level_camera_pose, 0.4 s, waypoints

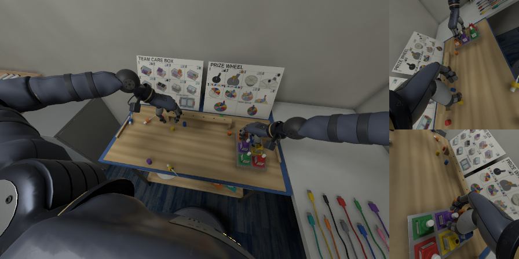R 250 522 328, 1 100 0, -63 0 78, 30, tips 15 24 124, 23 69 125, 7 69 125, -10 40 66, -21 39 60. L -108 432 383, 0 100 0, -98 0 -21, 34, tips 15 -22 124, 23 -71 125, 6 -71 125, -10 -40 66, -21 -40 59. Base. Head 23 53. Camera 625, 0 79 61, 100 0 0
R562631332501600500437500578030t500500500i500500500m500500500r500500500l500500500 L473608346500600500402500479034t500500500i500500500m500500500r500500500l500500500 B500500500 E500500

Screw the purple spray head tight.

R563631332500600500414500551030 Lr500500499
